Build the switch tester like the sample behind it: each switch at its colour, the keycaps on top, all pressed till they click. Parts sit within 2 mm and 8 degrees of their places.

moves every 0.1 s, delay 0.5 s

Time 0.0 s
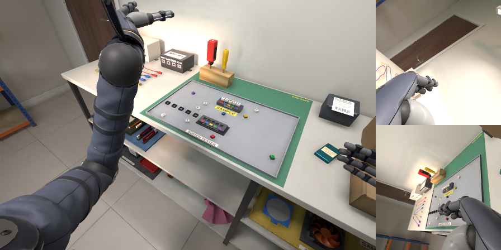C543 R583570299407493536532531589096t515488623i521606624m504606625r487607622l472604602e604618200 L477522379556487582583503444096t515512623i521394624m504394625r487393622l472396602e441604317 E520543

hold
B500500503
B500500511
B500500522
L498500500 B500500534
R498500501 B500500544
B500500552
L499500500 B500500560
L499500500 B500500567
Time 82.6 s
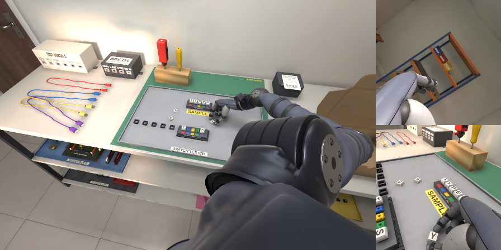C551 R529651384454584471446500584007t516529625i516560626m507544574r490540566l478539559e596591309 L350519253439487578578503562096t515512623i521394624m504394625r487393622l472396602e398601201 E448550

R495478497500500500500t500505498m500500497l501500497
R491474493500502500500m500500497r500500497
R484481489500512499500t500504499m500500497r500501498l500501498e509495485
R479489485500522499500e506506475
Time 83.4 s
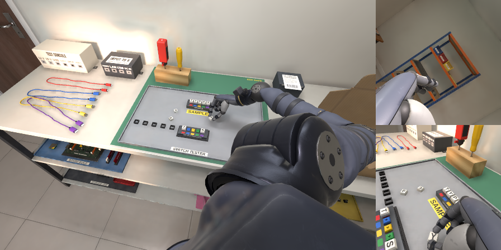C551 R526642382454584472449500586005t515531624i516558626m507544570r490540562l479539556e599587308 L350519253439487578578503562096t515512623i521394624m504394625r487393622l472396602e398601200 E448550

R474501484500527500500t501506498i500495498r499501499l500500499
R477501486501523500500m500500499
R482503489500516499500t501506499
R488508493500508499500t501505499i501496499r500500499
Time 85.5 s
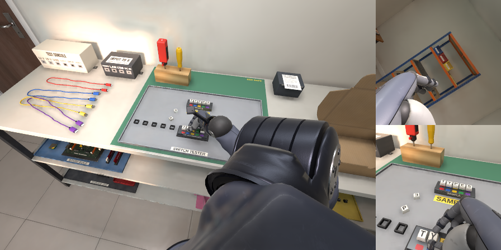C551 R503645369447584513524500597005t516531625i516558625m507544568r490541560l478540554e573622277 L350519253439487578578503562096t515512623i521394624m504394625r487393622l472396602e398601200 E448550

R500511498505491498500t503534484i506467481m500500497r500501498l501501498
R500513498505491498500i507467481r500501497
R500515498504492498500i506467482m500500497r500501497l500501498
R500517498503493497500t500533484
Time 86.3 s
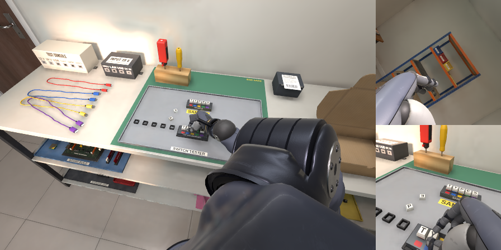C551 R503646369447583514509489599002t520534624i516558625m507544566r490542558l479541553e579618277 L350519253439487578578503562096t515512623i521394624m504394625r487393622l472396602e398601201 E448550

R499510500497500498500t498523490i506472487r500501499
R498504502t499508497i502490497r500500499
R497502502t500499500i500501500r500499500
R498501501t500499500i499503500r500500501
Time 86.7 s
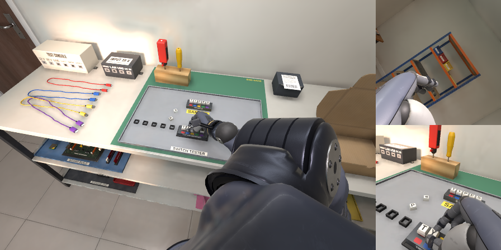C551 R503647369447583516502483598001t522537623i515560626m507545563r490542557l478542551e582615278 L350519253439487578578503562096t515512623i521394624m504394625r487393622l472396602e398601201 E448550

R498496500t500499500i499504500e502497505
R498490501t500498500i499504500
R496485504t497494501i500505500m500498503r500499504l501498502
R493484507500499500500t496495501m500499503l500498505
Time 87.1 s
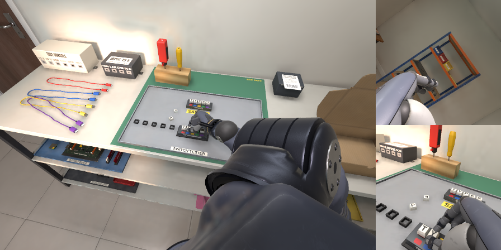C551 R503646368448584514501484599003t522535623i516559626m507545563r490543556l478541551e582615278 L350519253439487578578503562096t515512623i521394624m504394625r487393622l472396602e398601201 E448550

R490490510499494500500t495496501m499499507l500499504
R489496512497489500500t496498500m499500505r500500502l500499506
R488499514496486500500i500499500r500500502
R486500516496484500500m500500502
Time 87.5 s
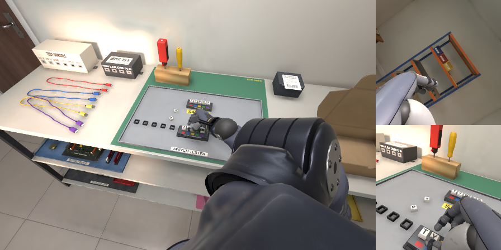C551 R502644368449585513501485599007t522532623i515564626m507545563r490543557l478541551e583614280 L350520253439487578578503562096t515512623i521394624m504394625r487393622l472396602e398601200 E448550

R484500517496484500500m500500502r499500502
R483500518496484500500m500500502
R483501517496483500500m500500502r500500502
R484502516496484500500m500500502
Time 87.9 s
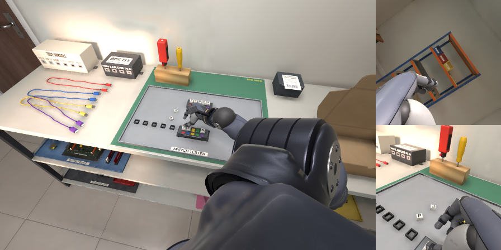C551 R498640373448585505490488599013t516527624i515568626m506543570r490541561l478539557e585611290 L350520253439487578578503562096t515512623i521394624m504394625r487393622l472396602e398601200 E448550

R486502515495484500500
R488503515496485500500r500499501
R488507515497489500500e481496522
R487513512498494500500r500499501e479511512
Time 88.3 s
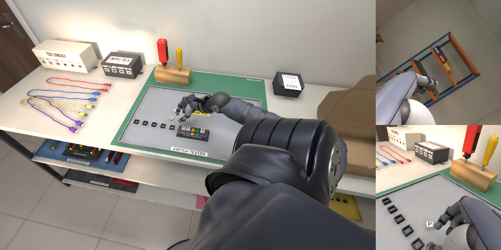C551 R490640379449585487466494594013t516527624i515567626m506543572r490541564l478539559e589599312 L350520253439487578578503562096t515512623i521394624m504394625r487393622l472396602e398601200 E448550

R491515507e485514504
R497515501500499500500e492511499
R500509499
R500503499
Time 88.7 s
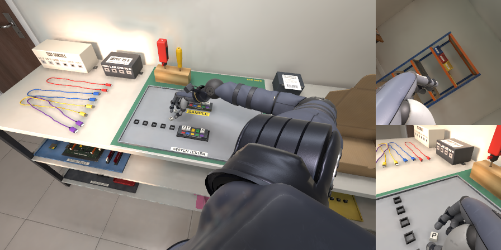C551 R485642386454584471446499584013t516527624i515567626m506543574r490541565l478539559e584586330 L350520253439487578578503562096t515512623i521394624m504394625r487393622l472396602e398601200 E448550

hold
hold
R500505500
R500509501
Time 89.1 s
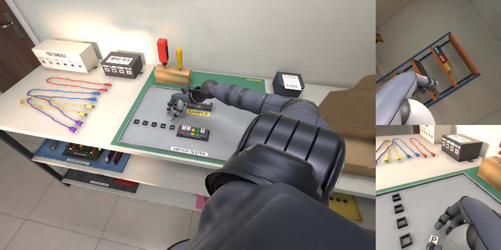C551 R482647388456584468442501582013t516527624i515567626m506543574r490540566l478539559e577590333 L350519253439487578578503562096t515512623i521394624m504394625r487393622l472396602e398601200 E448550

R500509501
R500507500t499503500i500494499
R500505499t499504500
Ri500494500
Rt499505500i500496500
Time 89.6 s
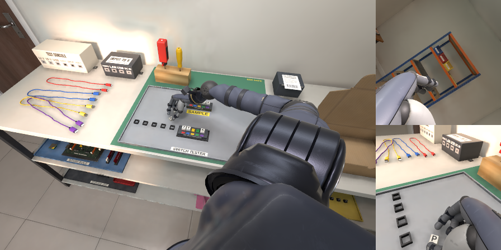C551 R482649388456584468442501582013t516527624i515567626m506543574r490540566l478539559e577591333 L350520253439487578578503562096t515512623i521394624m504394625r487393622l472396602e398601200 E448550

Ri501496500
Rt500505500i501495500
R500501500t499507499i500495500
R500496500t500505499i500498499
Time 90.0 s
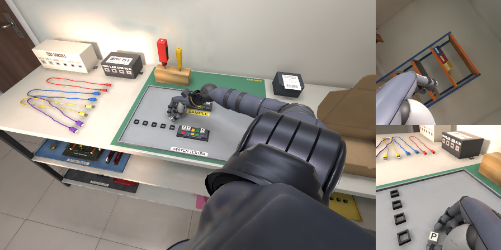C551 R482651388455584468442500582010t515528624i515563625m506543574r490540566l478539559e575593333 L350520253439487578578503562096t515512623i521394624m504394625r487393622l472396602e398601200 E448550

R501489500t500507498i501496498m500500498r500500498l501501498
R505479496t501505498i501496498m500500497r500500497
R510473491500502501500t501507498i501493498m500500497r500500497l501500498
R515480485500511500500t500506499m500500497r500500497l500500498e526486485
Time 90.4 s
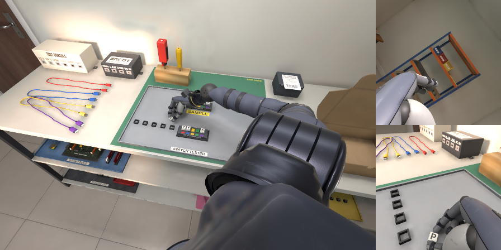C551 R482651389455584468442501582006t516530625i516558626m506543574r490540566l478539559e575593333 L350520253439487578578503562096t515512623i521394624m504394625r487393622l472396602e398601200 E448550

R519489481500521500500m500500497r500501498e527504469
R523495478500527500500e523526451
R526496476500530500500
R528498476500532500500
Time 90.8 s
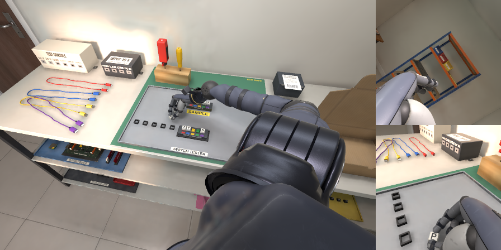C551 R483647388456584468442501582004t515532625i516558626m506543572r490540564l479539558e578589333 L350520253439487578578503562096t515512623i521394624m504394625r487393622l472396602e398601200 E448550

R527500476500532500500t501508498r500500499l500501499
R524501478500529500500m500500499
R520502480500524500500
R515506485500515500500
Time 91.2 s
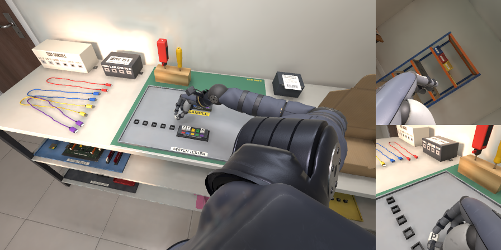C551 R491641380449584481466500594004t515532625i516557626m506544569r490541561l479539556e589591320 L350520253439487578578503562096t515512623i521394624m504394625r487393622l472396602e398601200 E448550

R509511491
R504510496
R502506498
Rt502506499i501495499
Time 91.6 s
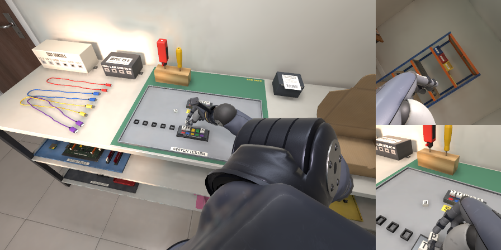C551 R502640372445583506511500599004t515532625i516557626m506544568r490541561l478540555e587609291 L350520253439487578578503562096t515512623i521394624m504394625r487393622l472396602e398601200 E448550

hold
R499499500
hold
R500500500
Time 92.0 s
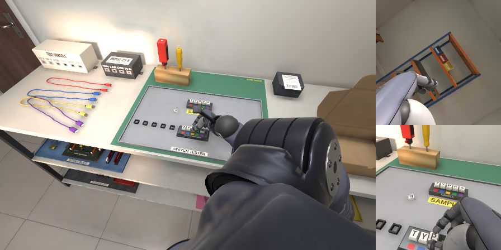C551 R507643367447583514524500597004t515532625i516558626m506544568r490541561l478540555e585613280 L350520253439487578578503562096t515512623i521394624m504394625r487393622l472396602e398601200 E448550

R500503501500501500500
R500505501
R500504500500501500500
R500504500t500506498i501493498
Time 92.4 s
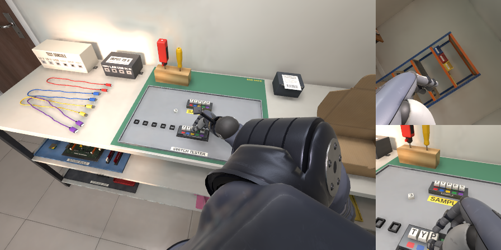C551 R507643367447584513524500597004t516532625i516558626m506544568r490541561l478540555e585613280 L350520253439487578578503562096t515512623i521394624m504394625r487393622l472396602e398601200 E448550

R500503500
hold
hold
R500503499501498499500t500509498i500492497m500500501
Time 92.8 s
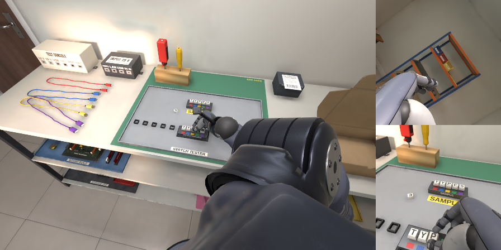C551 R507644367447583514525500597004t516532625i516558626m506544568r490541561l478540555e584614280 L350520253439487578578503562096t515512623i521394624m504394625r487393622l472396602e398601200 E448550

R500505499503495499500t501518495i502483494
R501508498504493499500t503529489i505473487m500500499r500501499
R501511498505492498500t503536483i507466481m500500497r500501498l500501498e511490500
R501514498505491497500i507465480r500501497e511491501
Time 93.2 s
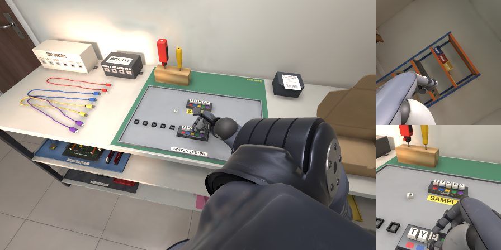C551 R507645368447583514525500597003t516532625i517557626m506544568r490541561l478540555e583614279 L350520253439487578578503562096t515512623i521394624m504394625r487393622l472396602e398601200 E448550

R501517498504492497500t501535483i507466481m500500497l500501498
R501519498503493497500m500501498r499501498l500500498
R501520497502493497500i507465480m500501498r499501498
hold
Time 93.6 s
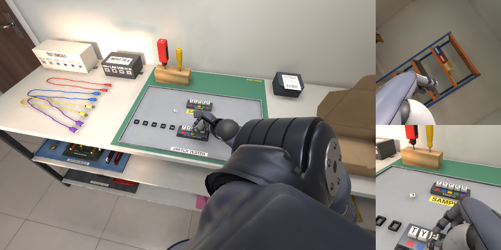C551 R507645368446583515519495598002t517534625i516557626m506544568r490541560l478540555e586612279 L350520253439487578578503562096t515512623i521394624m504394625r487393622l472396602e398601201 E448550

hold
R500518499497500498500
hold
R500517499t498524490i506470487
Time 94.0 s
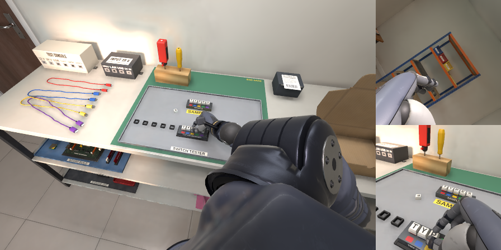C551 R507646368446583517507485599000t521536624i516558626m506544564r490542557l478542552e590608280 L350519253439487578578503562096t515512623i521394624m504394625r487393622l472396602e398601201 E448550

R499510500t499508497i502489497
R498503502t500499500i500501500
R498501502t500498500i500502500
R498499501t500498500i500503500
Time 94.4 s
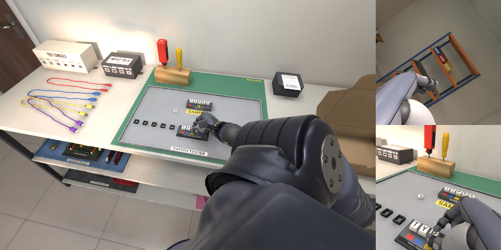C551 R507646368446582517503482598000t522538623i516560626m506545563r490543556l478541551e591607281 L350520253439487578578503562096t515512623i521394624m504394625r487393622l472396602e398601201 E448550

R499495501t500497500i500504500
R499489501t496492500i499506499m500500502r500498503l500500503
R499483500t494493501i499504499m500499507r500498506l500499503
R499479501500501500500i500502499m500499505r500500505l501498506
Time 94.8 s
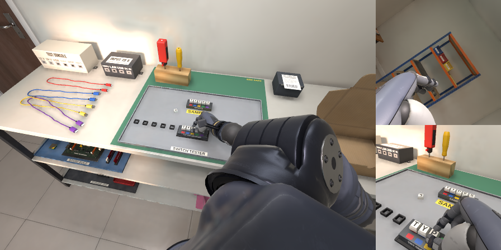C551 R507646367447583515503484599002t523536624i516561627m506545563r490543556l478541551e591607281 L350519253439487578578503562096t515512623i521394624m504394625r487393622l472396602e398601201 E448550

R495481508499507501500t497499500r500500503e491509508
R489486515499515501500t498500500i500499500m500499504r500500502l500500503e473526508
R486493519498522502500r500500502l500500502
R485497520498527503500r500500502
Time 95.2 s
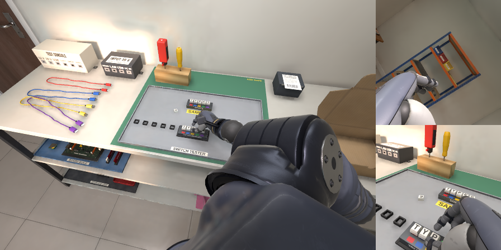C551 R507643367447584515503485599009t522531624i515566626m506545564r490542557l478541552e592606282 L350519253439487578578503562096t515512623i521394624m504394625r487393622l472396602e398601200 E448550

R483499521498530503500m500501502r500500502l501500501
R482500523497530503500l501500501e429532516
R481500524497530503500r500499501e430521521
R481501525497530502500m500500501r500499501e430513522
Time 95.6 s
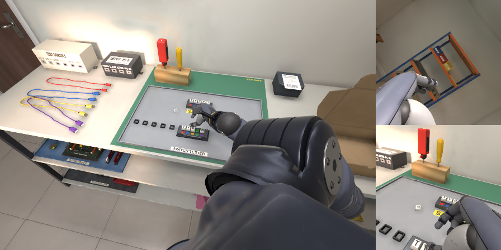C551 R505636371448583520514486598013t516527624i515568625m507543570r490541562l478539557e587610285 L350519253439487578578503562096t515512623i521394624m504394625r487393622l472396602e398601200 E448550

R481501524497529502500e438504528
R482501523498529503500e448496533
R484503521498530503500e449492529
R486507517498527502500
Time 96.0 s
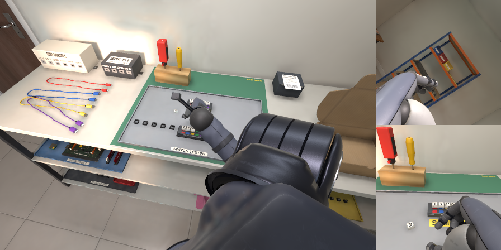C551 R498635381457582537554491583013t515527624i515567626m507543573r490541565l479539559e559627289 L350519253439487578578503562096t515512623i521394624m504394625r487393622l472396602e398601200 E448550

R489517513498516501500
R493526510
R498525506e505500503
R500519501e513500506
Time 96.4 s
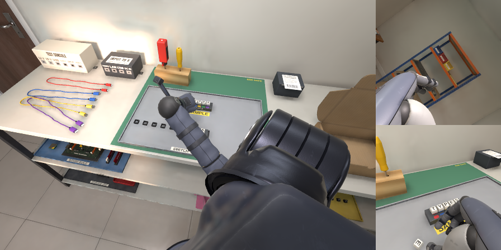C551 R491635392473582550586497552013t515527624i515567626m507543574r490540566l479539560e533630300 L350520253439487578578503562096t515512623i521394624m504394625r487393622l472396602e398601200 E448550

R501510500e510500504
R500504500500500500500e503500501
Re501500500
hold
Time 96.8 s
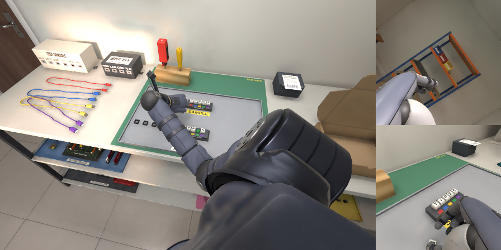C551 R486642398485583553596500528013t515527624i515567626m507543574r490540566l479539560e518627306 L350520253439487578578503562096t515512623i521394624m504394625r487393622l472396602e399601200 E448550

hold
hold
R501504500
R501508499
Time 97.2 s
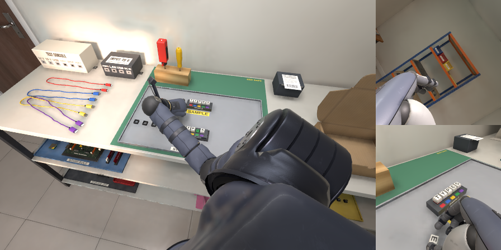C551 R486648399485583553596500528013t515527624i515567626m507543574r490540566l479539560e521627307 L350519253439487578578503562096t515512623i521394624m504394625r487393622l472396602e398601200 E448550

R500509499
R500508500t499504500i500495500
R500505500t499505500i500494500
Rt500505500i501494500
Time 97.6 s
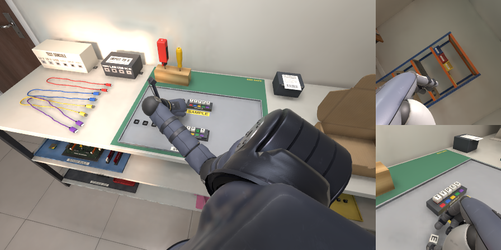C551 R486648399485583553596500528013t515527624i515567626m507543574r490540566l479539560e521627307 L350519253439487578578503562096t515512623i521394624m504394625r487393622l472396602e398601200 E448550

R501502500t500506500i501493500
Rt500506500i501494500
Rt499507499i500493499
R501501501t499506498i500496498
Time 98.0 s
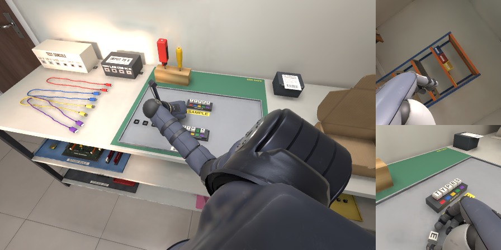C551 R486651399485583553596500528012t515528624i515566626m507543574r490540566l479539560e522627307 L350520253439487578578503562096t515512623i521394624m504394625r487393622l472396602e398601200 E448550

R501496501t500508497i501494498m500500498r500500498l500500498
R502489500m500500497r500500497
R506479499t500506498i501495498m500500497r500500497l500500497
R512475497500499500500t500505499m500500497r500500497
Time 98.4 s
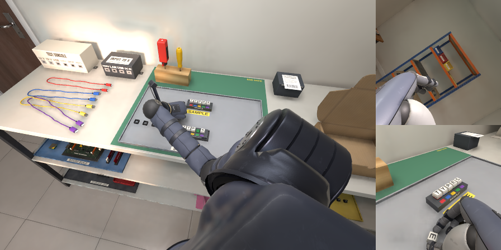C551 R486651399484583554596500528006t516530625i516559626m507543574r490540566l479539560e522627307 L350520253439487578578503562096t515512623i521394624m504394625r487393622l472396602e398601200 E448550

R519481495500491500500m500500497r500501498l501501498
R523490495500482501500e546504492
R525495496500475501500
R525497496500470500500
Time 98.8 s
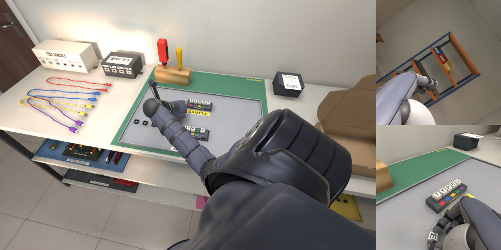C551 R486649398485583553596500528004t515532624i516558626m507543572r490540564l479539558e522627307 L350520253439487578578503562096t515512623i521394624m504394625r487393622l472396602e398601200 E448550

R525498495500469500500
R525498495500469500500e568482490
R527498495500469500500e569474492
R529499495500469501500e567466493
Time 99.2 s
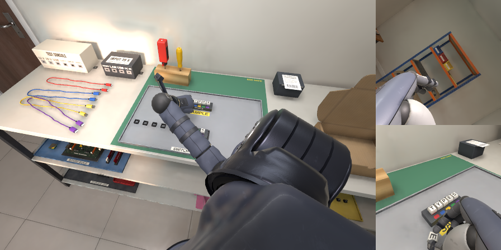C551 R494641397477583551591500541004t515532625i516558625m507543569r490541561l479540556e533628305 L350520253439487578578503562096t515512623i521394624m504394625r487393622l472396602e399601200 E448550

R529500495500470501500e564458496
R527501496500470501500
R523501496500470501500t502506499r500500499
R521501497500471501500
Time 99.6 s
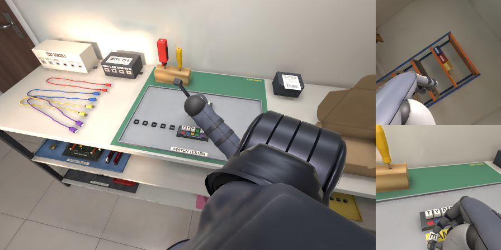C551 R504640394458583535564500577004t515532625i516558625m507543569r490541561l479540555e561624300 L350520253439487578578503562096t515512623i521394624m504394625r487393622l472396602e398601200 E448550

R517502498500474500500t502507498i501494499m500501499l500500499e527447520
R514502499500477500500t501507498e511471514
R514504498500480501500t500506499i500495499e500497504
R518511495500487501500e498509493
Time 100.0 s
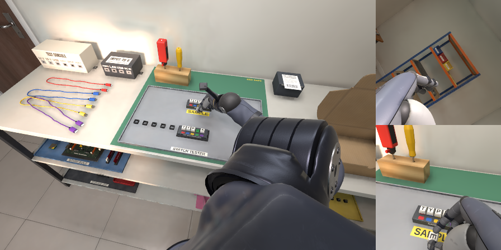C551 R515640391446583512523500597004t515532625i516558625m507543569r490541561l479540555e588606299 L350519253439487578578503562096t515512623i521394624m504394625r487393622l472396602e398601200 E448550

R520517494e498513488
R513520495
R504518498
R499512500
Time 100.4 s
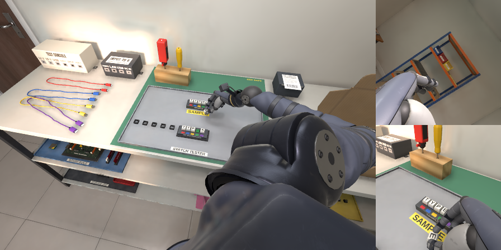C551 R523641390445583491483500599004t516533625i516558626m507544568r490541560l479540555e600586306 L350519253439487578578503562096t515512623i521394624m504394625r487393622l472396602e398601200 E448550

R499507500t500504499i501496499
R500504500t500501500i500499500
R500502500t500499500i500501500
Rt500498500i499502500
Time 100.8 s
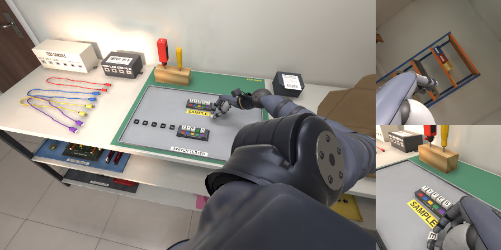C551 R530647388446583485472500596004t516532625i516558626m507544568r490541560l479540555e599590303 L350519253439487578578503562096t515512623i521394624m504394625r487393622l472396602e398601200 E448550

Rt500497500i499503500
R500499500t500495500i500505500
R500498499500501500500i499506499m500500502r500500502l500500501
R500494499500505500500t499495499i499507499m500499503r500499503l500500502
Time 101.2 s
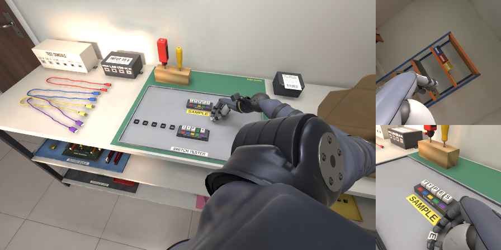C551 R530651388446583485472500596005t516532625i516559626m507544568r490541560l479540555e598592303 L350519253439487578578503562096t515512623i521394624m504394625r487393622l472396602e398601200 E448550

R500492498500510500500t499499499i499503499m500499504
R500494497499516500500i500501500m499499503r500500502l500500502e501506483
R500497497499522500500m499500502r500500502e492525473
R499498497500526499500t500501500m500500502r500500502l500500502
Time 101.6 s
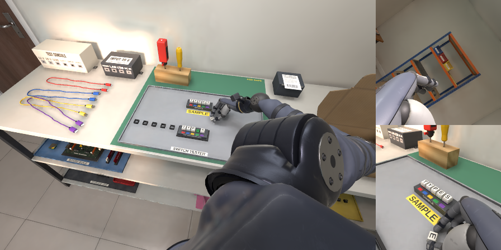C551 R530651388446583484472500596009t516529625i515562626m507544568r490541560l479540555e598592303 L350519253439487578578503562096t515512623i521394624m504394625r487393622l472396602e398601200 E448550

R499499497500529499500r500500502
R500499498500532500500
R499499498500532499500l500499501
R498499498500531499500
